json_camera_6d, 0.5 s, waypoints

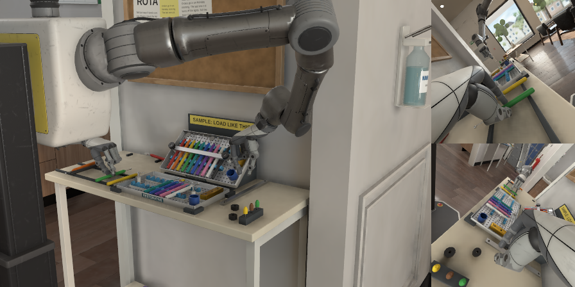R 79 78 1410, 1 97 25, -80 -14 58, 6, tips 16 33 134, 18 62 135, 7 48 68, -11 46 60. L -367 103 1710, 37 93 -3, -71 30 63, 1, tips 16 -38 134, 17 -62 136, 7 -47 80, -11 -43 71. Camera 545, -1 -97 -25
{"right": {"position": [0.079, 0.078, 1.410], "rotation": [-0.600, 0.208, -0.773, -0.800, -0.141, 0.583], "gripper": 0.006, "thumb": [0.016, 0.033, 0.134], "index": [0.018, 0.062, 0.135], "middle": [0.007, 0.048, 0.068], "ring": [-0.011, 0.046, 0.060]}, "left": {"position": [-0.367, 0.103, 1.710], "rotation": [-0.595, 0.210, -0.776, -0.715, 0.303, 0.630], "gripper": 0.001, "thumb": [0.016, -0.038, 0.134], "index": [0.017, -0.062, 0.136], "middle": [0.007, -0.047, 0.080], "ring": [-0.011, -0.043, 0.071]}}

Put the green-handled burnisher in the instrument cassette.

{"right": {"position": [0.079, 0.078, 1.410], "rotation": [-0.600, 0.208, -0.773, -0.800, -0.142, 0.583], "gripper": 0.005, "thumb": [0.016, 0.033, 0.134], "index": [0.018, 0.062, 0.135], "middle": [0.007, 0.048, 0.068], "ring": [-0.011, 0.046, 0.060]}, "left": {"position": [-0.367, 0.091, 1.706], "rotation": [-0.595, 0.210, -0.776, -0.715, 0.303, 0.630], "gripper": 0.000, "thumb": [0.017, -0.049, 0.130], "index": [0.019, -0.051, 0.131], "middle": [0.007, -0.048, 0.074], "ring": [-0.011, -0.044, 0.066]}}
